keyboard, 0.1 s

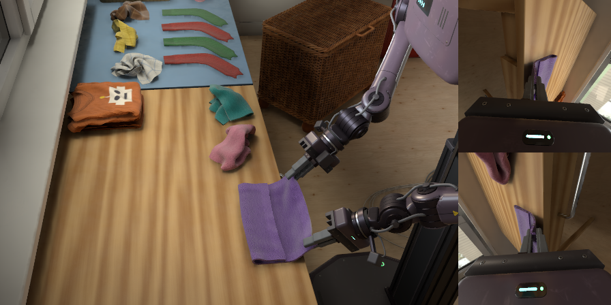R 189 914 981, -72 63 -31, 64 77 9, 8. L 210 914 757, -77 62 11, -63 -77 -9, 3. Base. Camera 1717, 2 65 76, 100 -3 0

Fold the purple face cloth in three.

R> a6 r4 l4 x4 L> a4 r4 i1 l4 x3
